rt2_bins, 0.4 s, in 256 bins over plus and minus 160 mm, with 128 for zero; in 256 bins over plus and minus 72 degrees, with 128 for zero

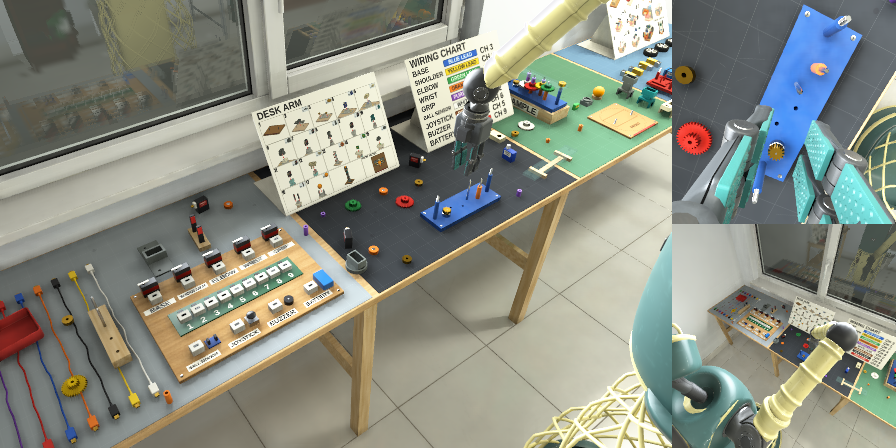R 766 -151 154, 1 0 -100, -99 -13 -1, 29. Base. Camera -2 859 1017, 60 -45 -66, -60 -80 0

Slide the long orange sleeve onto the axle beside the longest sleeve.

0 129 142 130 128 128 132 189 128 128 128
